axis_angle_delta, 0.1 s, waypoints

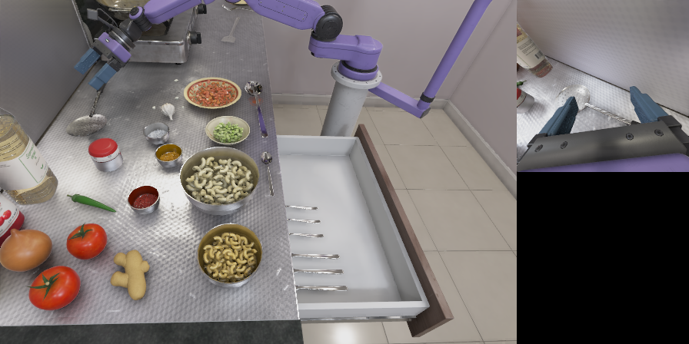R 715 -397 241, 85 3 -52, 3 -100 0, 94. Camera 847 453 669, -47 -49 -73, -76 64 6

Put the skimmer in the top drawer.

position: 0.0 -2.1 -3.5; rotation: 0.08 -0.58 0.81 1.8
